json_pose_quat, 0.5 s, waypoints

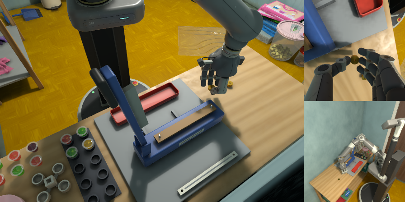R 441 377 72, -5 -7 -100, -99 16 3, 22, tips 0 -22 175, 30 19 177, 0 23 178, -30 19 177. Base. Camera 893 -7 686, -58 17 -80, 28 96 0
{"arm": {"position": [0.441, 0.377, 0.072], "rotation": [0.040, 0.648, -0.761, 0.011], "gripper": 0.022, "thumb": [0.000, -0.022, 0.175], "index": [0.030, 0.019, 0.177], "middle": [0.000, 0.023, 0.178], "ring": [-0.030, 0.019, 0.177]}, "base": [0.000, 0.000, 0.000]}

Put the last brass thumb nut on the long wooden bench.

{"arm": {"position": [0.441, 0.376, 0.026], "rotation": [0.037, 0.647, -0.761, 0.010], "gripper": 0.007, "thumb": [0.000, -0.018, 0.174], "middle": [0.000, 0.018, 0.177]}}
